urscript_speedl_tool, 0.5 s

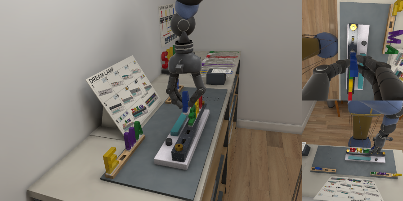R 95 340 771, 1 100 0, -92 1 40, 10, tips 0 -16 176, 15 17 178, -15 16 178. Base. Camera 1392, -3 39 92, 100 9 0

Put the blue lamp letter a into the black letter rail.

speedl(in_tool([0.002, -0.003, 0.102, 0.00, 0.00, -0.02]), a=5)
rq_move(255)
set_thumb([0.000, 0.000, 0.000])
set_index([0.000, 0.000, 0.000])
set_middle([0.000, 0.000, 0.000])
set_base([0.000, 0.000, 0.000])
